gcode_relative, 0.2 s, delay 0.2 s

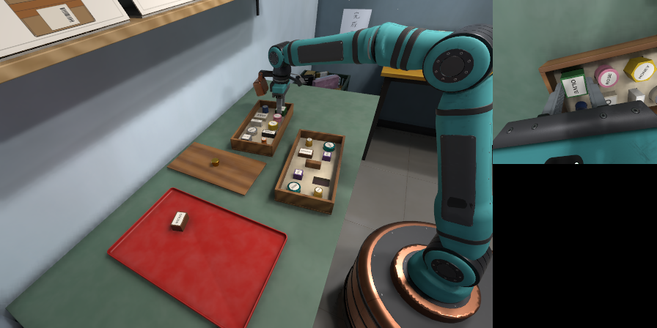R 658 -479 49, 0 0 -100, 17 99 0, 41. Base. Camera 574 490 584, 20 -72 -66, -98 -20 -7

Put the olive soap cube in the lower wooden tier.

G91 G1 X0.1 Y0.4 Z-1.5 A0.0 B0.0 C0.0 S31.0
